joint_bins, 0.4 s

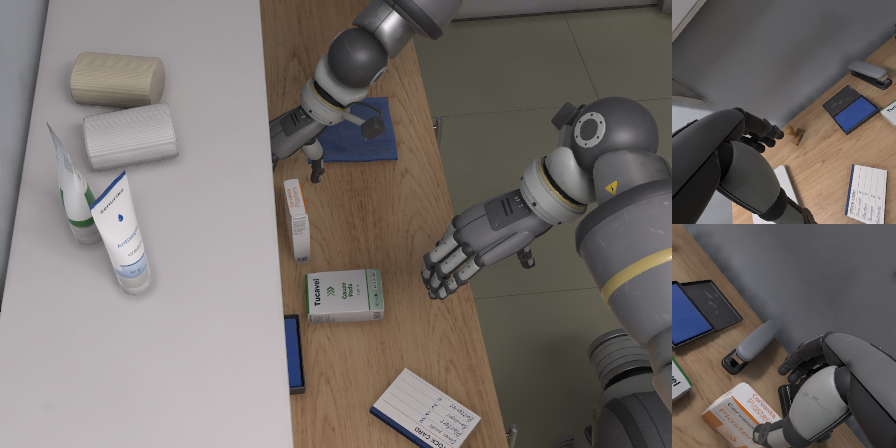R joints -51 140 32 85 91 -21 39, 705 -277 961, 0 0 -100, 98 17 0, 51, tips 13 8 105, 18 71 105, 3 71 105, -10 72 102, -23 74 91. L joints 111 31 -79 118 66 -97 83, 545 29 1137, 0 0 -100, -100 0 0, 81, tips 13 10 103, 18 -89 104, 3 -90 105, -11 -90 102, -24 -88 86. Torso joints 233. Camera 762 570 1891, -9 -63 -77, -99 15 -2

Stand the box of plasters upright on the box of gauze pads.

123 130 126 126 122 133 134 129 128 132 128 128 124 128 128 124 128 128 123 128 128 123 128 128 128 128 128 128 128 128 255 128 128 128 128 128 128 128 128 128 128 128 128 128 128 128 128
